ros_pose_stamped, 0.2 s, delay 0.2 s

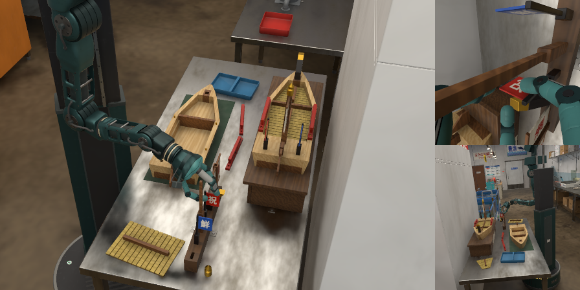R 357 310 183, 31 57 -77, -75 -35 -56, 36, tips 0 -26 152, 23 13 152, -23 13 152. Base. Camera 1438 6 1294, -74 22 -64, 26 96 2
pose: {position: {x: 0.3574, y: 0.3098, z: 0.1825}, orientation: {x: -0.820, y: 0.458, z: 0.004, w: 0.343}}
gripper: {position: 0.0361}
thumb: {thumb_x: 0.0000, thumb_y: -0.0256, thumb_z: 0.1522}
index: {index_x: 0.0232, index_y: 0.0134, index_z: 0.1525}
middle: {middle_x: -0.0231, middle_y: 0.0134, middle_z: 0.1522}
base: {forward: 0.0000, left: 0.0000, turn_left: 0.000}

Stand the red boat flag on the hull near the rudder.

pose: {position: {x: 0.3572, y: 0.3095, z: 0.1578}, orientation: {x: -0.820, y: 0.458, z: 0.004, w: 0.343}}
gripper: {position: 0.0203}
thumb: {thumb_x: 0.0000, thumb_y: -0.0170, thumb_z: 0.1493}
index: {index_x: 0.0127, index_y: 0.0074, index_z: 0.1483}
middle: {middle_x: -0.0132, middle_y: 0.0077, middle_z: 0.1480}
